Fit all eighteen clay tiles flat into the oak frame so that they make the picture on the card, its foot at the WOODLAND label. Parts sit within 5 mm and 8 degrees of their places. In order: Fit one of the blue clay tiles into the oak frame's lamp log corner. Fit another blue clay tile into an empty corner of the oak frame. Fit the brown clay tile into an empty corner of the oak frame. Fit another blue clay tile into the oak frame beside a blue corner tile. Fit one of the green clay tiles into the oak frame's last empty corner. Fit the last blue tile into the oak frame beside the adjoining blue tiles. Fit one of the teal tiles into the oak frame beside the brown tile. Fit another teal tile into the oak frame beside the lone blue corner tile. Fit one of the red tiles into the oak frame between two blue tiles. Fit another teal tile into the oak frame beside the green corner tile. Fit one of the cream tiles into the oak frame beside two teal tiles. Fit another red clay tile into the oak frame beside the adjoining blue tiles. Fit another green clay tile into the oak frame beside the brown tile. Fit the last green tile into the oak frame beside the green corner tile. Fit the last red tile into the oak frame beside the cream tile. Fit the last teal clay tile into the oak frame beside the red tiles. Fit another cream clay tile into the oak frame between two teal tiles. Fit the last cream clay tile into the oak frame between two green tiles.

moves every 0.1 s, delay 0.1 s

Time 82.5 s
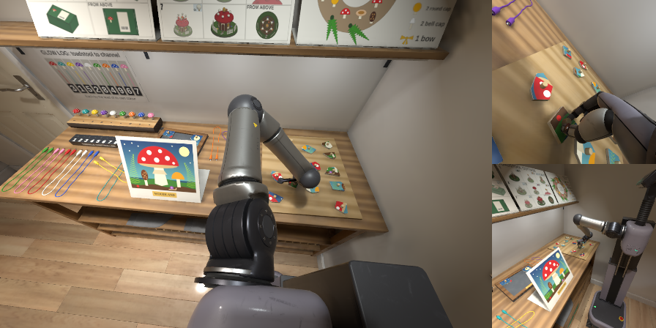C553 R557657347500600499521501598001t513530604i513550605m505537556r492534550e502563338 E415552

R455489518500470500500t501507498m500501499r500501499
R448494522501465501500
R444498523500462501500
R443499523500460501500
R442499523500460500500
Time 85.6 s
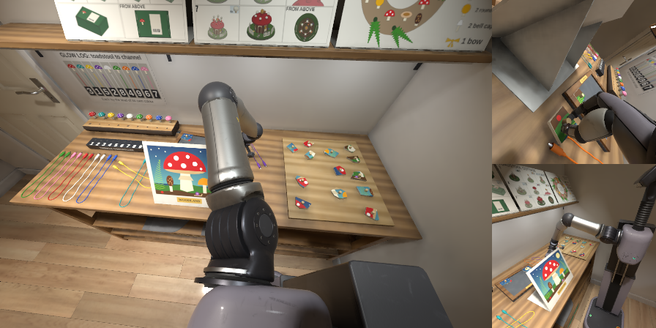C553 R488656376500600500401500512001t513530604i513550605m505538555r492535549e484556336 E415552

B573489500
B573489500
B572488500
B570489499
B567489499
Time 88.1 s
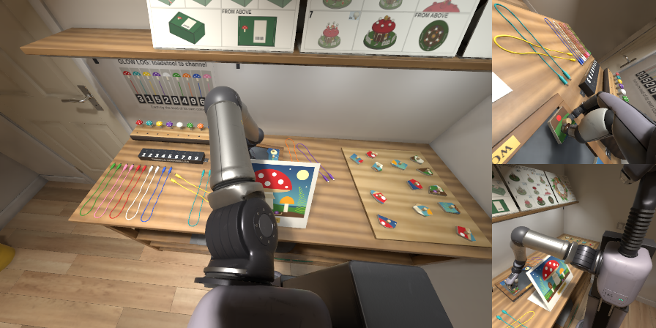C553 R489662376498600500401498515001t513530604i513550605m505538555r492535549e491560337 E415552

hold
R498502497t501505498i501494498r500501499
R499502498t500502500i500498500r500500499
R499502498t500499500i500501500r500499500
Rt500498500i500503500r500499501
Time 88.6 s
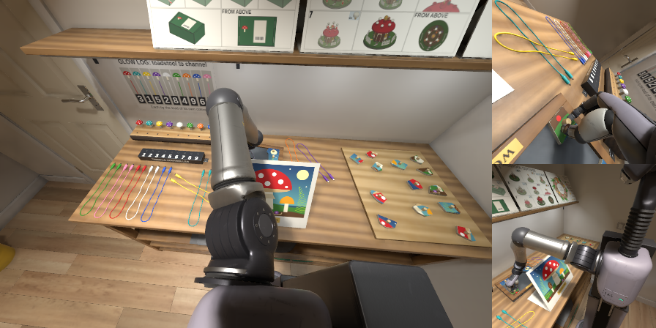C553 R488664375498600500401498515003t513529605i513550605m505538555r492535548e492560337 E415552

R499500499t500497500i500504500r500500501
Rt500497500
hold
hold
Rt501498500
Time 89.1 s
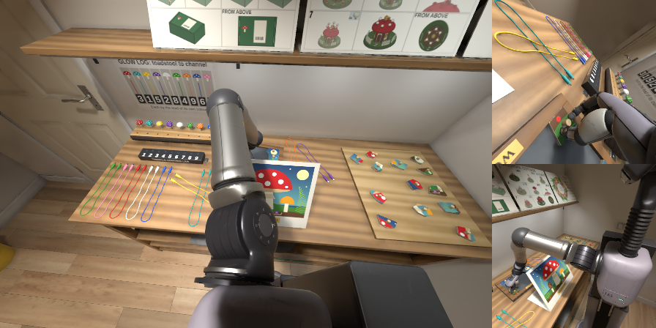C553 R488664375498600500401498515009t513525605i513554606m505538555r492535549e492561337 E415552

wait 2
R501499499
hold
Rt500499500
Rt499500500
hold
Rt500501500
hold
R499495499
R499487499
R503479499500501500500t500499500m500500502r500500502
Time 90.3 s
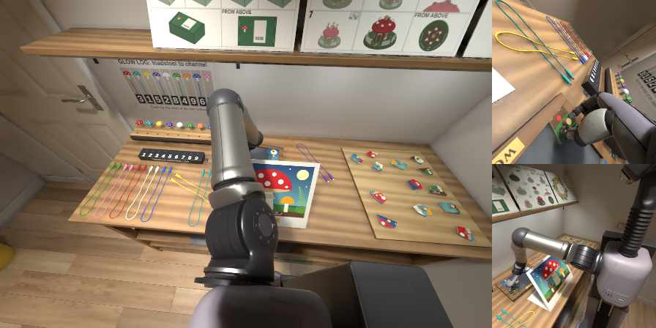C553 R488663375498600500401498515008t513525605i513554606m505538555r492535549e491560337 E415552

R510474498500502500500r500499504
R523475497500505500500m500498504r500499504
R540480495500508499500m500500503r500499504
R557487494500511499500m500500502e513502503
R571493493500513499500m500500502e522512507
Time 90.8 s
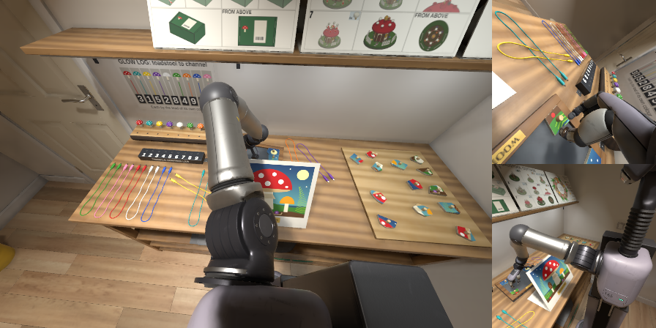C553 R497654374499600500402499521009t513524605i513555606m506537558r492534554e490556335 E415552

R578497492500514500500m500500502e528520509
R580499492499515499500e529526509
R573499492500513499500m500500502e528526507
R560499494500511499500
R543499495500508499500
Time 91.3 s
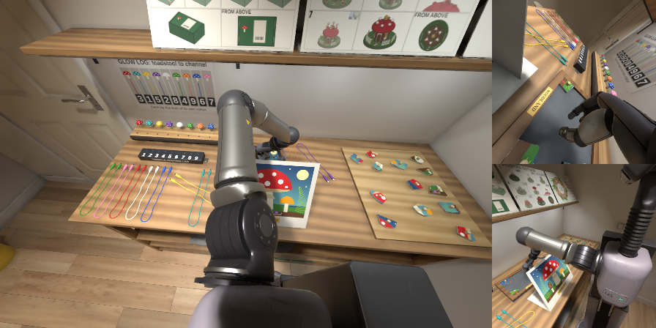C553 R528653372499600500408500540009t513524605i513555606m506537561r492533555e501565339 E415552

R525499496m500500501
R512499498
hold
hold
hold
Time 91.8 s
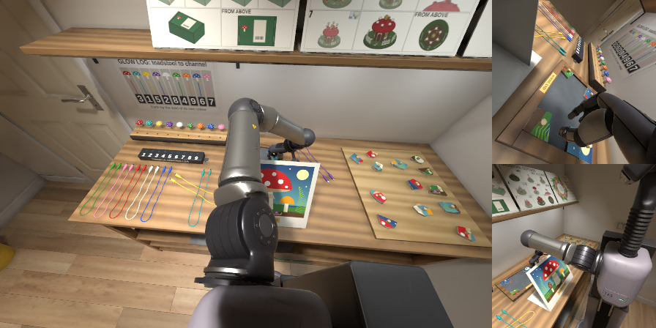C553 R537653371500600499410500544009t513524605i513555606m506537562r492533555e504568339 E415552

hold
hold
R498499499
hold
R498499499
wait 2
B498500500
B492502500
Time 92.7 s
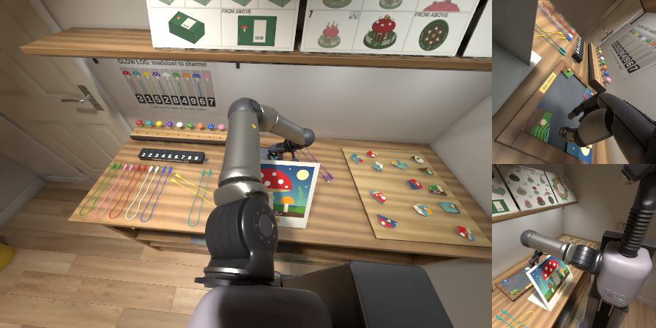C553 R537653371500600500410500544009t513524605i513555606m506537562r492533555e504568339 E415552

B483504500
B474506500
B465507501
B457509501
B450511501
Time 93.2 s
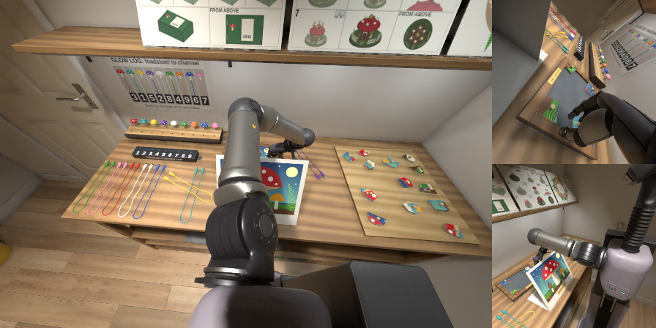C553 R537653371500600500410500544009t513524605i513555606m506537562r492533555e504568339 E415552

B444512500
B438513500
B433514501
B430516501
B428516501
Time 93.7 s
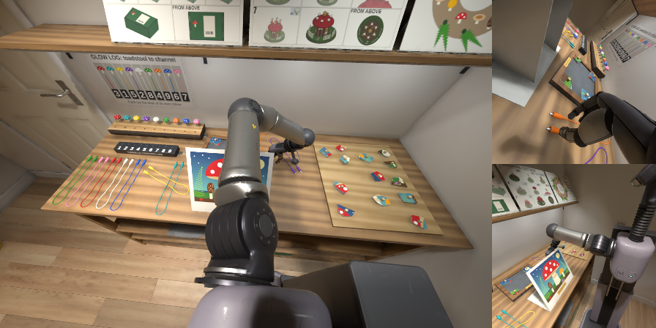C553 R537653371500600499410500544009t513524605i513555606m506537562r492533555e504568339 E415552

B427516501
B427515501
R499500500500501500500 B428515501
B431515501
B435514501
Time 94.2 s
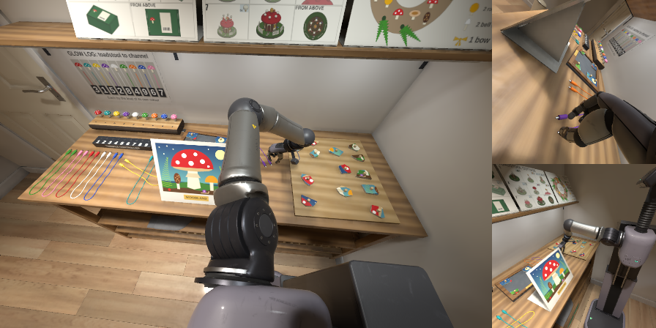C553 R537653371500600499411500545009t513524605i513555606m506537562r492533555e503568339 E415552

B440513500
B446512500
B453511500
B460509501
B468507501
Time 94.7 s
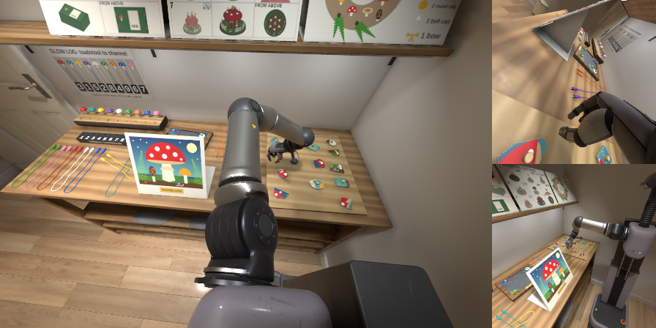C553 R536653371500600500411500545009t513524605i513555606m506537562r492533555e503568339 E415552

R498499499 B477505500
B486503500
hold
hold
hold
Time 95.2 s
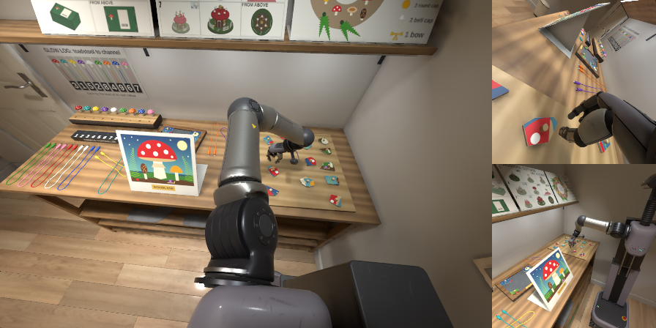C553 R536653371500600500411500545009t513524605i513555606m506537562r492533555e503567339 E415552

hold
hold
hold
hold
hold
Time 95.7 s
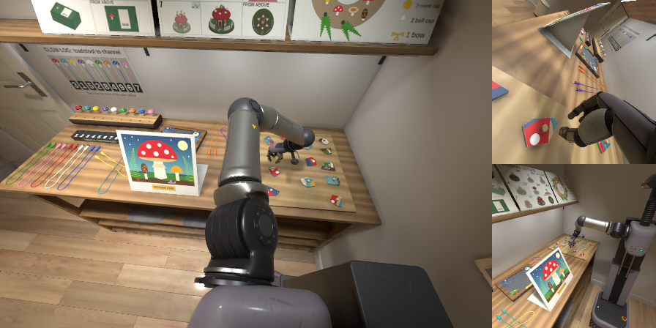C553 R537653371500600500411500545009t513524605i513555606m506537562r492533555e503568339 E415552

R499500499
R499501498
R498502493500503500500
R497502485500506500500
R495502469500513500500
R493502454500519500500
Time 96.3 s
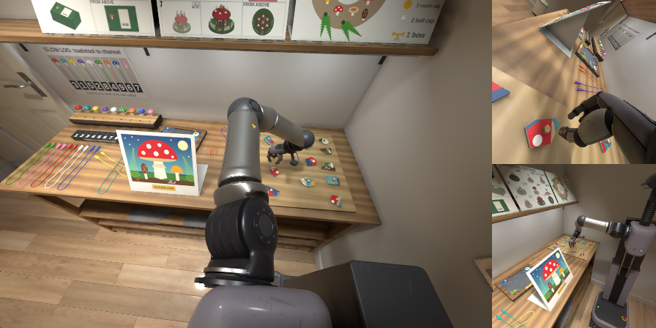C553 R536654368500600499413500549009t513524605i513555606m506537562r492533555e502566339 E415552

R491503440500525500500
R490505433500528499500
R490508438500526499500
R492510449500522500500
R494511467499514500500
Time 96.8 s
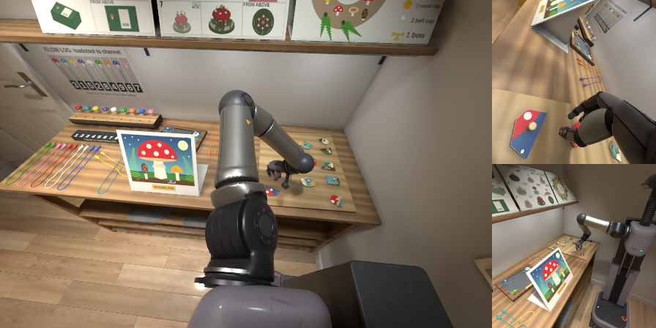C553 R533656345500600500435500576009t513524605i513555606m506537562r492533555e499562338 E415552

R497510481499508500500
R498507492
R499503496500501500500
hold
hold
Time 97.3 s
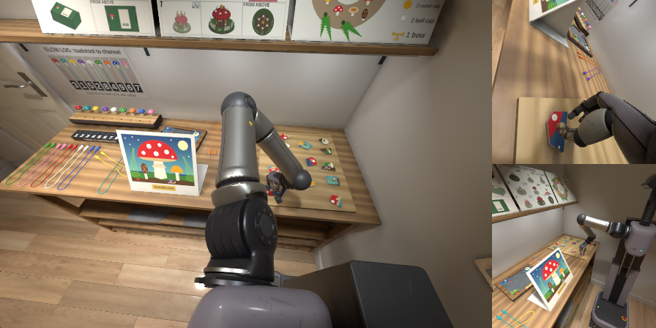C553 R532660338500600500443501582009t513524605i513555606m506537562r492533555e500564338 E415552

hold
R500505500
R500509500t500504500i500495500
R500512500t500505500
R500510499t500505500i500494500
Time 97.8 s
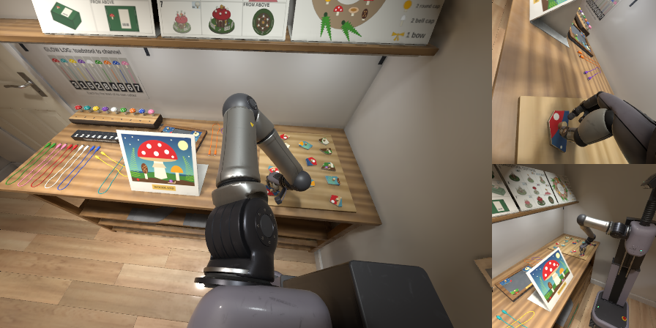C553 R533662339500600500443500582004t513527605i513551606m506537562r492533555e501565339 E415552

R500506499i501494500
Ri501497499
Rt500506498i501493497m500500499r500501499
Rt501508498i501492497m500500497r500500497
Rt501509497i501492497
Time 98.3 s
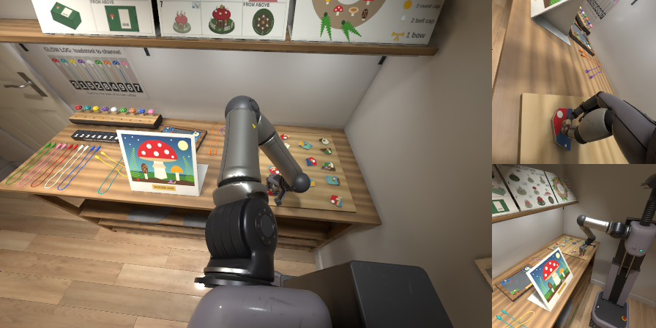C553 R533664339500600500443500582002t513529605i513549605m506537561r492534554e502566339 E415552

R500498499m500500497r500500498
R499491499m500500497r500500498
R499482500r500500498e493487498
R496475505500499500500e489481496
R493473513500498500500t500507498m500500497r500501498
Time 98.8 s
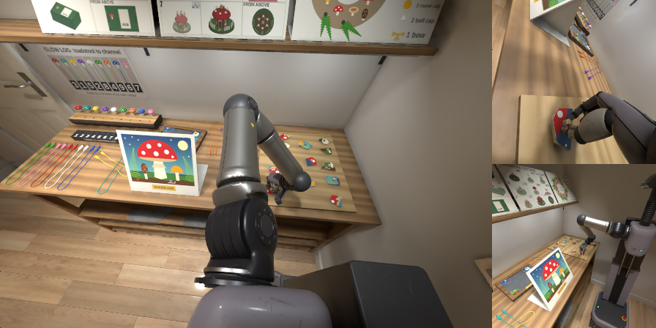C553 R533659339500600500442500582001t513529604i513549605m506537557r492534551e500563338 E415552

R486477527500496500500
R480482541500495500500
R473489556500493500500
R469494565500492500500t501508498r500501499
R466498570500491500500
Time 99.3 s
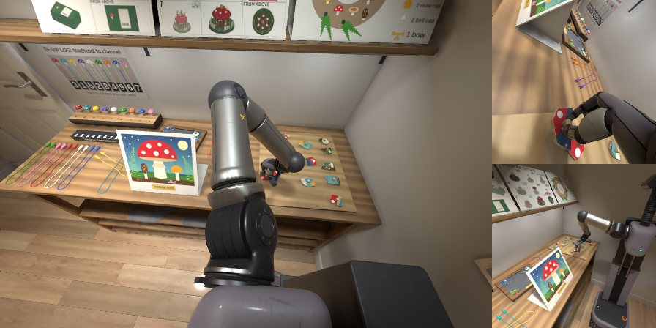C553 R525653356500600499436501577001t513529604i513549605m506537555r492535549e493554336 E415552

R465499572501491500500
R465499572501491500500e501504502
R466499572501492500500e505510504
R467500570501492500500e510516506
R468502567501492500500e514524508
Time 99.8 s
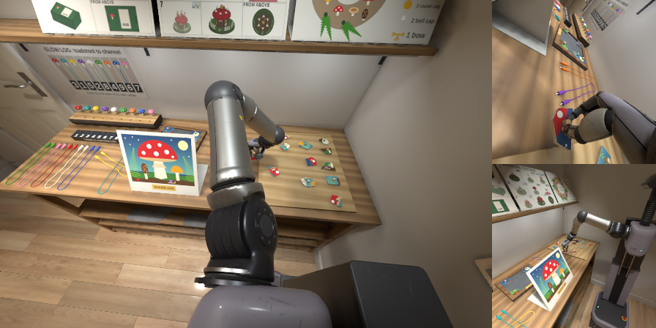C553 R510653386500600499427501568001t513529605i513549605m506537555r492536548e493557336 E415552

R473504557501493500500
R478505545501495500500
R487506528501497500500
R493505515
R497503506
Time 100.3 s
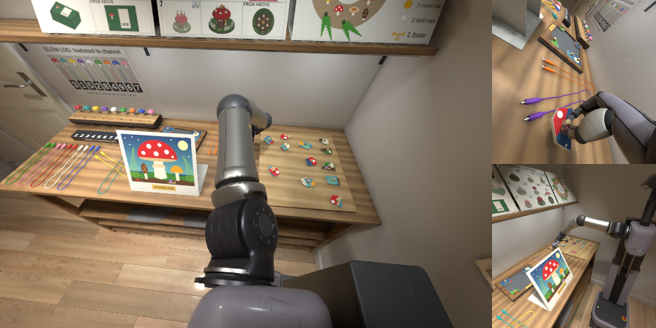C553 R502655404500600499422501563001t513529605i513549605m506537555r492536548e498566338 E415552

hold
hold
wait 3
R500499498
R500499497
hold
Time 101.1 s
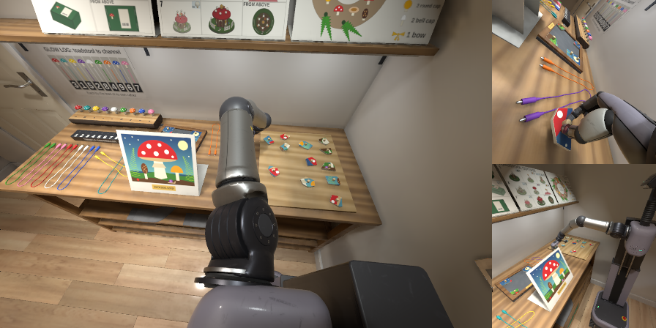C553 R502656405500600500422500563001t513529605i513549605m506537555r492536548e498567339 E415552

hold
hold
hold
B502499500
B509498500
B519495500
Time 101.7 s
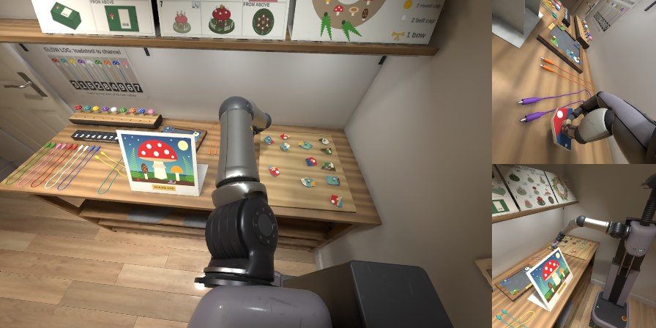C553 R501656405500600500422500563001t513529605i513549605m506537555r492536548e497567339 E415552

B529492500
B539489500
B548487500
B555486499
B561484499
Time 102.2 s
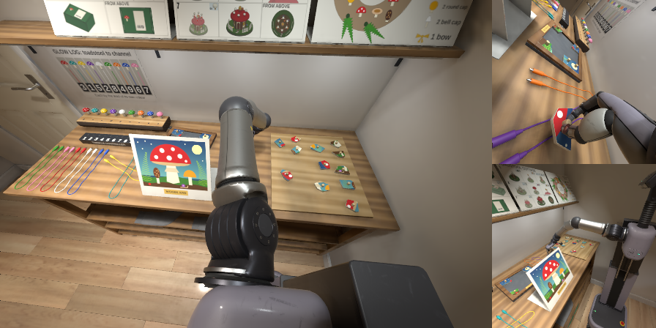C553 R501656405500600500422500563001t513529605i513549605m506537555r492536548e498567339 E415552

R499499499 B565483499
B568482500
B570481500
B570481500
Rt502508497i501493498 B568482500
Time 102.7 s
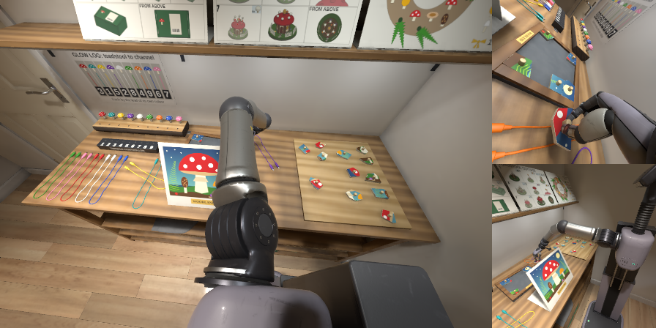C553 R502656405500600500422500563001t513529605i513549605m506537555r492536548e498567339 E415552

B565483500
B560484499
B553486499
B546488500
B538490500
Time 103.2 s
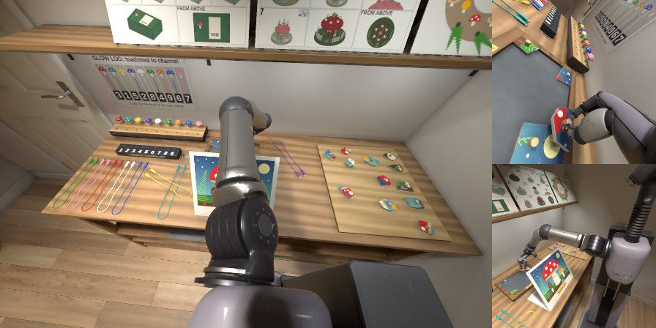C553 R502656404500600500422500563001t514530604i513550606m506537555r492536548e499566338 E415552

B528492500
B517495500
B508498500
hold
hold
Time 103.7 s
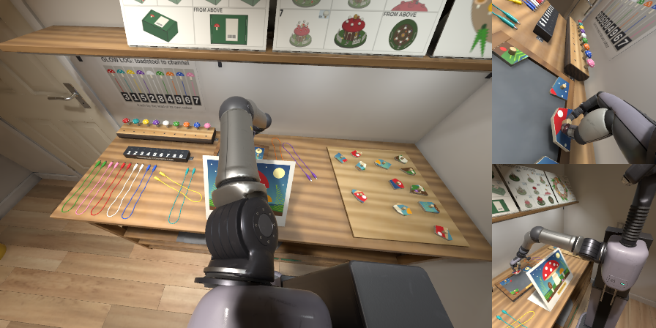C553 R502656404500600500422500563001t514530604i513550606m506537555r492536548e499566338 E415552

hold
hold
hold
hold
hold
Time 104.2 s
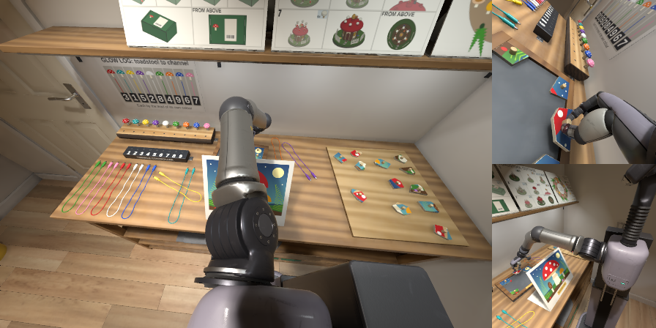C553 R502656405500600500422500563001t514530604i513550606m506537555r492536548e498567339 E415552

R505503498503497502500
R509507498505495505500t500507498i501491497
R510511497
R506511498
R502508499
R499505499
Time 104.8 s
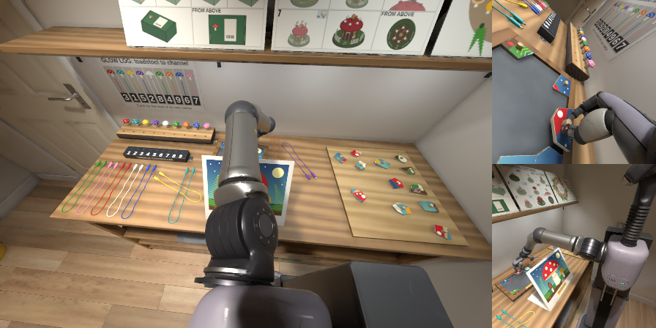C553 R504660404495600504420494559001t513529604i513549606m506537555r492536548e502571339 E415552

R499505499
R500506499
R501506499
R502504500
R502503500
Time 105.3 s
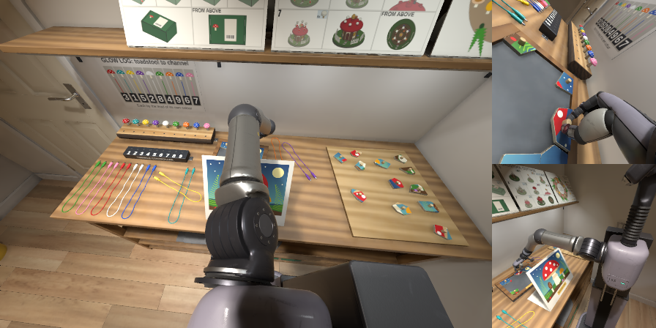C553 R505662404496600504420494559001t513529604i513549606m506537555r492536548e504573339 E415552

R502502500t500505499i501494498
R501502500t500502500i500498500
R500501499t500499500i500501500
Rt500498500i500502500
Rt500496500i500503500
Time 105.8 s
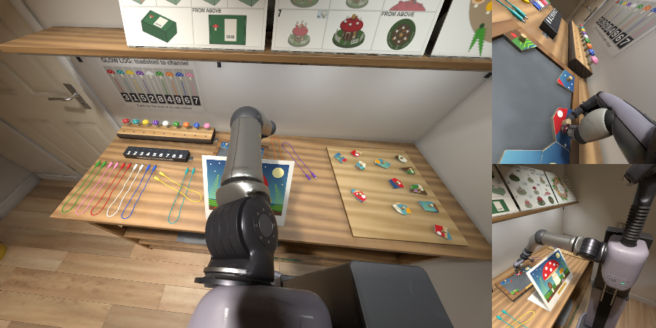C553 R505664405495600504420494559003t513528604i513551606m506537555r492536548e505574339 E415552

Ri500503500
Rt500496500
hold
hold
R500491499t500498500
R501483499
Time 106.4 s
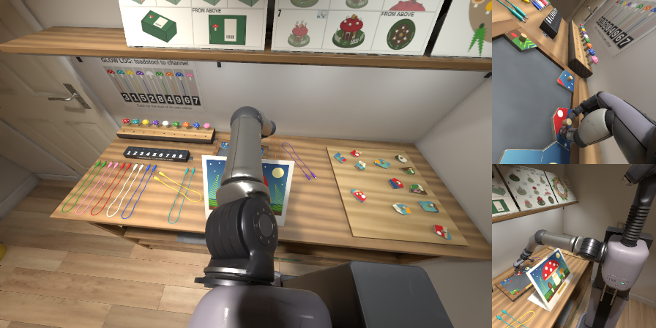C553 R505663405495600504420494559009t513524604i513554606m506537555r492536548e505574339 E415552

R505475497500501500500t500501500i500501500m500500502r500499502
R513474494500503500500t500501500m500500504r500499504
R527477488499506499500r500499505
R542483483499509499500m500501503r500499504
R557490478498512498500m499501503r500499503
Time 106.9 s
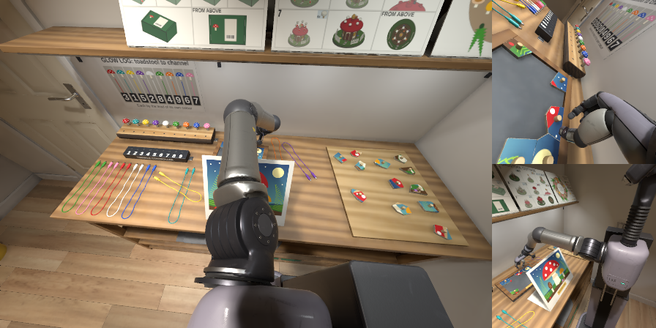C553 R513654402496600503423495564009t513524604i513555606m506537558r492534553e501568339 E415552

R567496476498514498500m499500502
R571500474498515498500m500500502
R570503475498515498500r500500501
R560506477498513498500m500500501
R548508482499510499500
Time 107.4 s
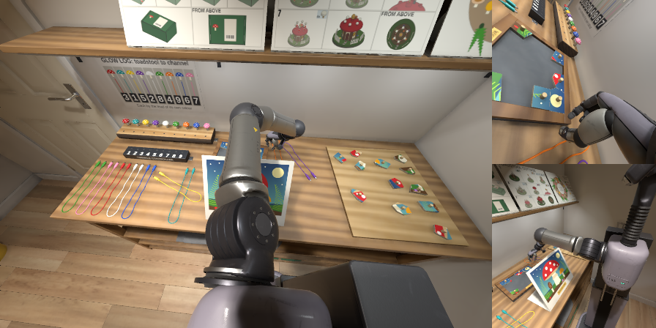C553 R541654393499600501437499578009t513524604i513555606m505537561r492533555e506573339 E415552

R530508488499506499500m500499501
R516508493
R506505497500502499500
hold
R499500499
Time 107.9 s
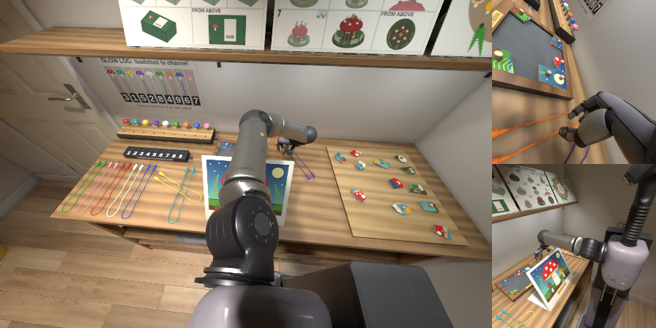C553 R549657390500600500442500582009t513524604i513555606m505536562r492534555e511576339 E415552

R499499499500500500500
hold
R499499499
B498500500
B493500500
B484500500
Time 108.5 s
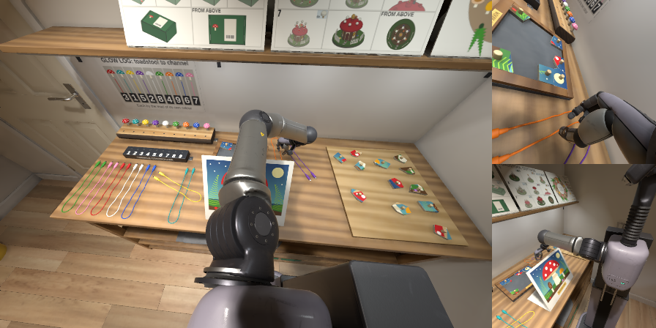C553 R549657390500600500442500582009t513524604i513555606m505536562r492534555e512576339 E415552

B475500500
B466500500
B459500500
B452500500
B445500500
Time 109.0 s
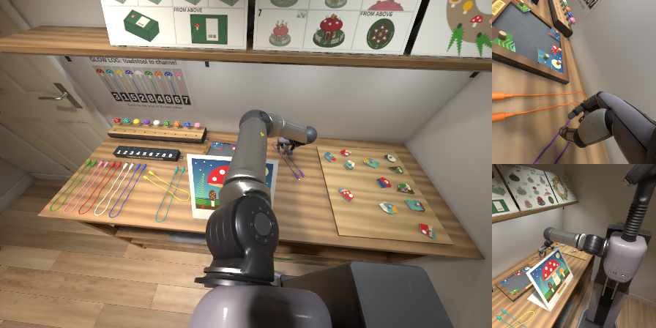C553 R549657390500600500442500582009t513524604i513555606m505536562r492534555e511576339 E415552

B439500500
B434500500
B431500500
B428500500
B426500500
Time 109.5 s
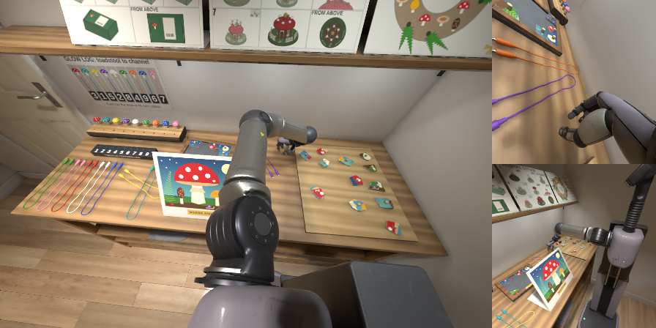C553 R549657390500600500442500582009t513524604i513555606m505536562r492534555e511576339 E415552

B424500500
B424500500
B426500500
B428500500
B431500500
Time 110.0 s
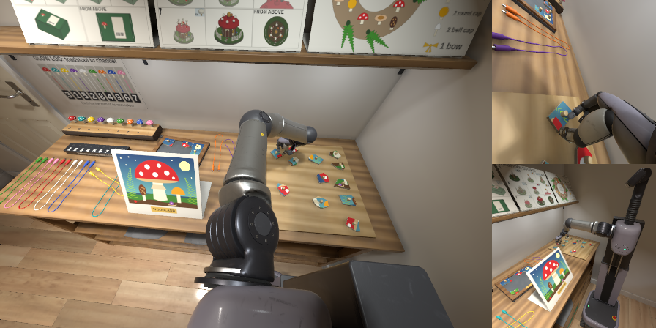C553 R549658390500600500442500582009t513524604i513555606m505536562r492534555e510576339 E415552

B436500500
B441500499
B447500499
B453500500
B461500500
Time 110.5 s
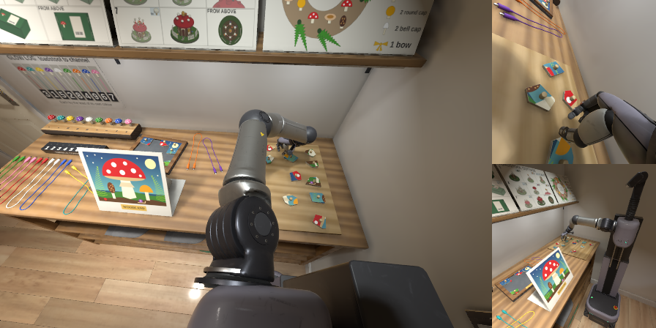C553 R549658390500600500442500582009t513524604i513555606m505536562r492534555e510576339 E415552

B469500500
B477500500
B486500500
hold
hold
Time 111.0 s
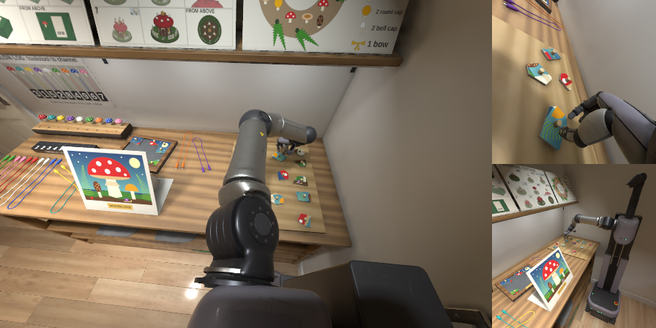C553 R548658390500600500442500582009t513524604i513555606m505536562r492534555e509576339 E415552

hold
hold
hold
R499505499
R497510498
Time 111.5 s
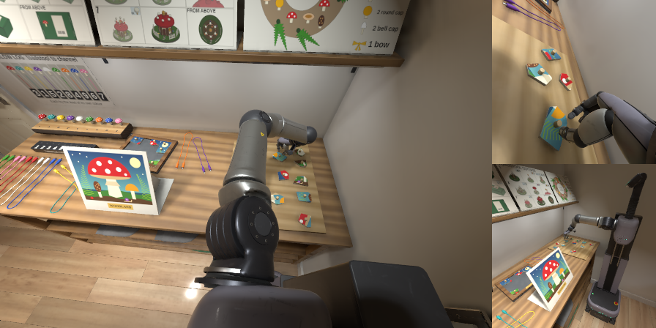C553 R549658390500600500442500582009t513524604i513555606m505536562r492534555e511576339 E415552

R496514498
R497513499t499503500i500494499
R499511499t499504500i500493499
R500509499
R499505499t500504500i500499500
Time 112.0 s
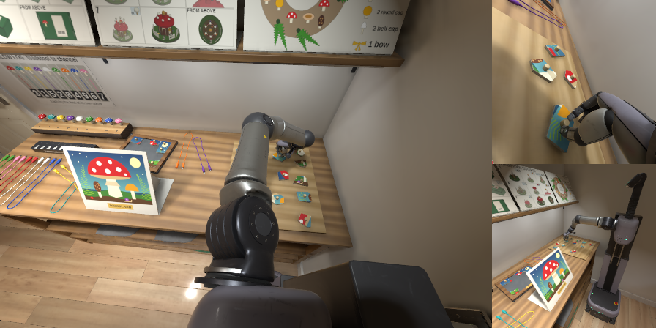C553 R549663390500600500442500582003t512527604i513550605m505536562r492534555e513579339 E415552

Rt501500500i500499500
Rt501504499i501495499m500500499r500500499
Rm500500497r500500498
Rt501505499r500500497
R499498499t501506498i501495498m500500497
R499491499t501507498i501494498m500500497r500500498
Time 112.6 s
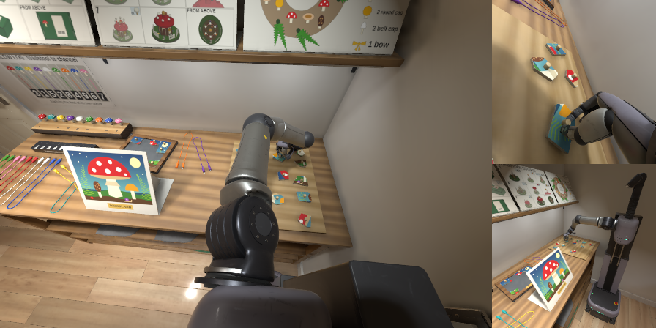C553 R548664390500600500442500582002t513528604i514548605m505536559r492534553e513579339 E415552

R498482499r500500498
R492475499500499500500m500500497r500500498
R482472498500497500500i501493498r500501498
R465476497500493500500
R448481496500490500500m500501499r500501498
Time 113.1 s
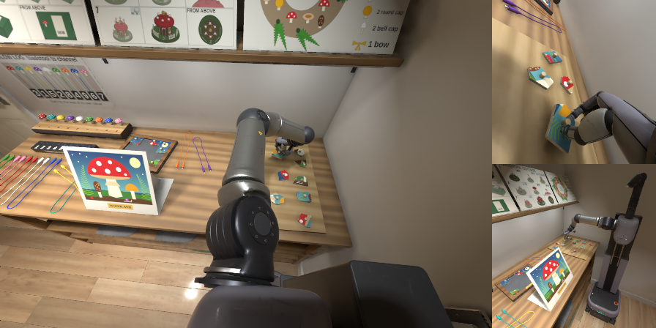C553 R544655389500600500440500580002t513528604i514548605m506537555r492534550e506573339 E415552

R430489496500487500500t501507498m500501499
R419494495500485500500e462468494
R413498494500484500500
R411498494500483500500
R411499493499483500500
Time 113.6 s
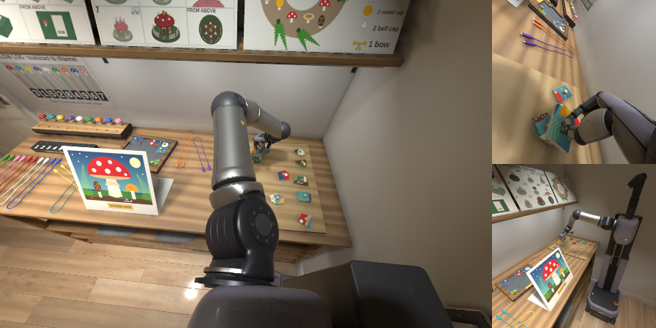C553 R512653387500600500425500566002t513528604i514548605m506538555r492535548e491560337 E415552

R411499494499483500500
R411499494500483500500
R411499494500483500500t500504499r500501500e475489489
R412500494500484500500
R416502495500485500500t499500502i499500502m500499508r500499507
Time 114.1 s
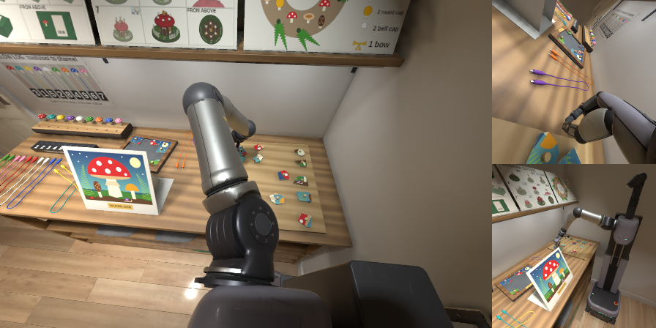C553 R476653385500600500411500546000t513533603i514543604m506538555r492536548e479554331 E415552

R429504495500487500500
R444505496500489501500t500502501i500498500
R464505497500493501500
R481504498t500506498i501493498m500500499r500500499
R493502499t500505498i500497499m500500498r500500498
